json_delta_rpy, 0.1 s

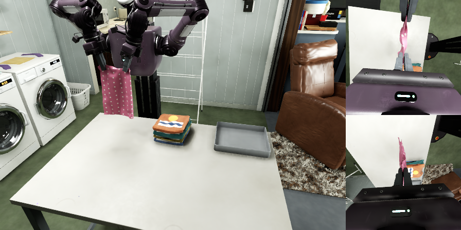R 473 4 1191, 0 24 -97, -100 1 0, 3. L 473 110 1192, -1 -37 -93, -100 0 1, 4. Base. Camera 1370 522 1513, -84 -19 -51, -21 98 -1

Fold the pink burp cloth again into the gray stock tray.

{"right": {"position": {"x": 0.0, "y": -1.4, "z": 0.0}}, "left": {"position": {"x": 0.0, "y": -1.4, "z": 0.1}, "grip": 0.04}, "base": {"forward": 0.0, "left": 4.8, "turn_left": 0.0}}
